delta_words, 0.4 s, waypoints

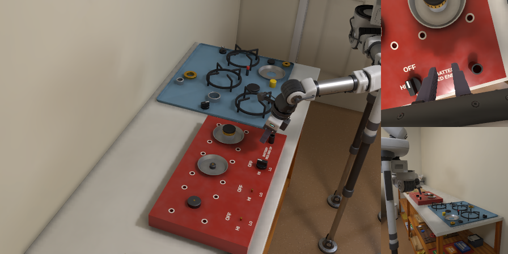R 302 1041 1268, -26 96 13, 45 1 89, 26. Base. Camera 1164, 2 62 78, 100 -4 0

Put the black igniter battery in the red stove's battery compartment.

R right 3 down 2 away 156 tipnear 2 cw 12 tipright 4 B500500500
